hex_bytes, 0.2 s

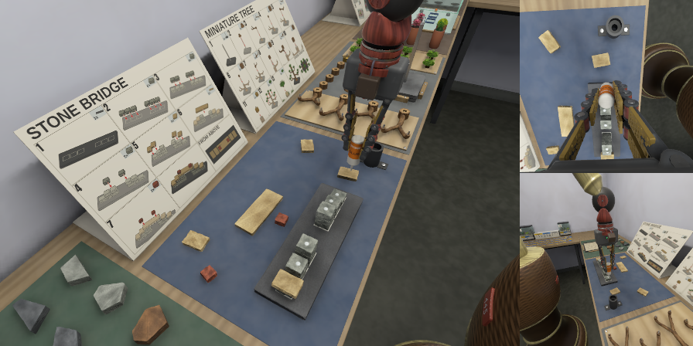R 183 406 495, -1 100 0, 86 1 -50, 24. Base. Camera 545, -3 70 72, 100 4 0

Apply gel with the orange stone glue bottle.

A17862726800800800D71800800800
